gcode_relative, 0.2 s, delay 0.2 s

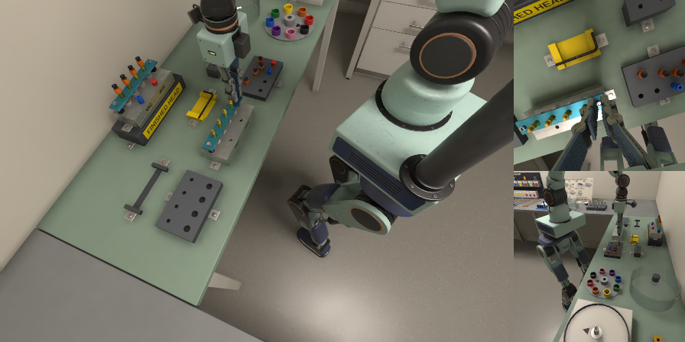R 368 210 944, 1 0 -100, 34 -94 0, 8. Camera -26 465 1430, 35 -27 -90, -68 -73 -5

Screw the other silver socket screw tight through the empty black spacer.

G91 G1 X0.3 Y0.3 Z0.0 A0.2 B0.4 C-17.3 S0.0
